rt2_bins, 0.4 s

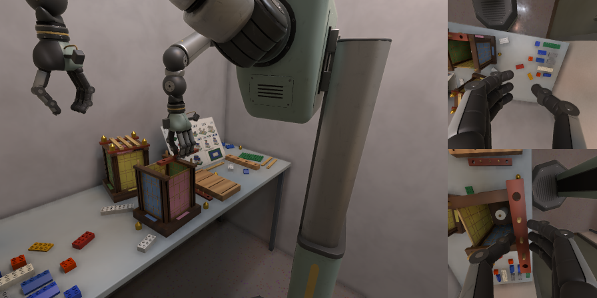R 387 29 301, -5 -1 -100, -98 18 5, 20, tips 0 -21 146, 23 16 147, 0 17 147, -23 18 146. L 501 318 492, 1 -1 -100, 13 99 -1, 31, tips 0 25 145, 23 -23 147, 0 -23 147, -23 -24 147. Base. Camera -96 644 604, 42 -84 -34, -89 -46 4

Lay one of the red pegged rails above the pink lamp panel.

0 128 130 114 130 128 135 246 128 128 128 128 128 128 128 128 128 128 128 128 128 128 128 128 128 128 194 128 128 128 128 128 128 128 128 128 128 128 128 128 128 128
